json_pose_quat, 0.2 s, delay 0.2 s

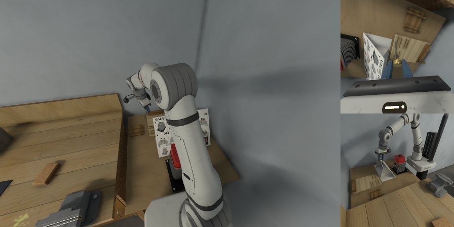R 628 155 317, 19 -16 -97, 91 39 11, 25. Base. Camera 7 132 785, 75 -16 -64, -21 -98 0
{"arm": {"position": [0.628, 0.155, 0.317], "rotation": [0.124, 0.551, 0.825, -0.016], "gripper": 0.025}, "base": [0.000, 0.000, 0.000]}

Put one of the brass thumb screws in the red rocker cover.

{"arm": {"position": [0.516, 0.130, 0.343], "rotation": [0.105, 0.676, 0.721, -0.107], "gripper": 0.000}}
